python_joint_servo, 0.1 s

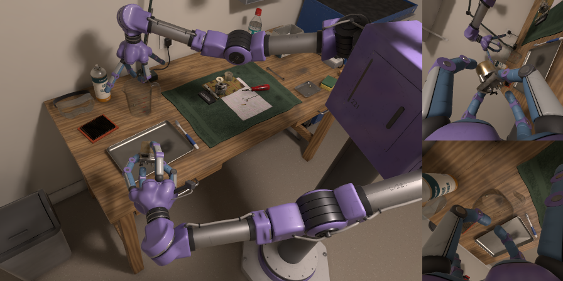R joints 60 31 38 60 -126 -101, 693 -620 184, 1 0 -100, -52 86 0, 16, tips 0 -18 163, 146 0 158, 0 18 163, -146 0 158. L joints 52 -9 30 -126 101 123, 727 -129 255, -4 -100 0, -95 4 -32, 38, tips 0 27 176, 60 0 179, -2 -30 178, -59 0 178. Camera 782 438 993, -27 -61 -75, -95 30 10
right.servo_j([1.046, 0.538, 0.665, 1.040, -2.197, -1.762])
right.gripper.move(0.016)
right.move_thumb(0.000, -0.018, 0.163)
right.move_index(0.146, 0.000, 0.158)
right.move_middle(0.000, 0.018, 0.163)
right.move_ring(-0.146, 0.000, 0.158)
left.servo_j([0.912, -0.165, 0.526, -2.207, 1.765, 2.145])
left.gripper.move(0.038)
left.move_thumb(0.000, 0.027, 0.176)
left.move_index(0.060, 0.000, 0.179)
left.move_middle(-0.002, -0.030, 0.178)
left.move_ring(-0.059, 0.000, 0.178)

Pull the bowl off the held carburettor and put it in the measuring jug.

right.servo_j([1.085, 0.542, 0.682, 1.091, -2.295, -1.702])
right.gripper.move(0.017)
right.move_thumb(0.000, -0.019, 0.164)
right.move_index(0.145, 0.000, 0.158)
right.move_middle(0.000, 0.018, 0.164)
right.move_ring(-0.145, 0.000, 0.158)
left.servo_j([0.911, -0.165, 0.527, -2.206, 1.765, 2.146])
left.gripper.move(0.023)
left.move_thumb(0.000, -0.001, 0.160)
left.move_index(0.059, 0.000, 0.179)
left.move_middle(-0.001, 0.021, 0.135)
